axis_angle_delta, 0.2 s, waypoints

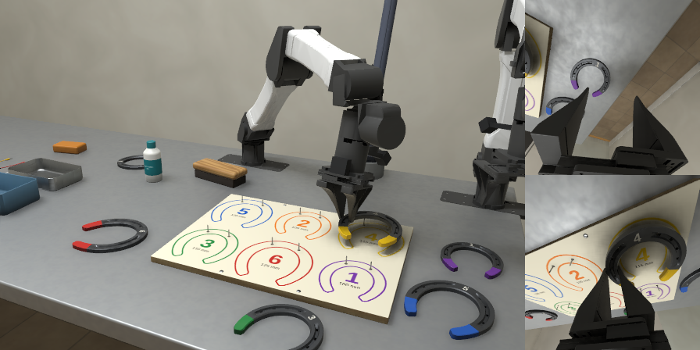R 353 60 30, 25 -5 -97, 12 99 -2, 18. L 295 320 93, 7 2 -100, -35 94 0, 75. Camera 1122 270 404, -83 -42 -35, -46 89 1

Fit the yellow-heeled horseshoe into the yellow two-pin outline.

right position: 0.1 0.1 -0.1; rotation: 0.60 -0.70 -0.39 0.3; gripper: 0.8
left position: 0.0 0.0 0.0; gripper: 7.5
